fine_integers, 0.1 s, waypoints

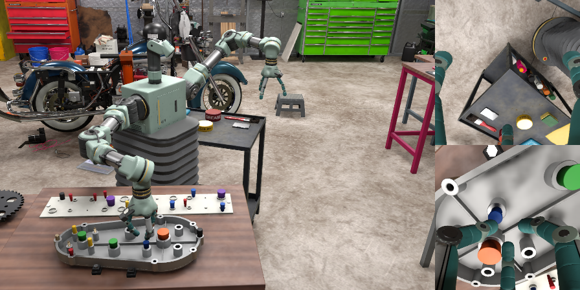R 495 -586 1085, 0 -1 -100, -90 44 0, 30, tips 0 -23 146, 22 12 146, -18 11 146. L 415 435 1300, 0 0 -100, 0 -100 0, 142, tips 0 82 147, 71 -41 147, -71 -41 147. Base. Camera 1284 -1330 1909, -50 75 -42, 83 56 1
49485,-58599,108502,16591,-26599,40,2981,0,-2252,14575,2152,1184,14570,-1837,1142,14556,41456,43521,129961,31413,-1,-40,14210,0,8201,14657,7110,-4105,14652,-7110,-4103,14653,0,0,0

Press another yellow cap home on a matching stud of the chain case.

41865,-53991,108886,16586,-26616,-15,3378,0,-2456,14589,2115,1245,14627,-2115,1234,14615,41366,43479,129992,31407,4,-9,14210,0,8202,14656,7110,-4105,14652,-7110,-4103,14653,48,35,4
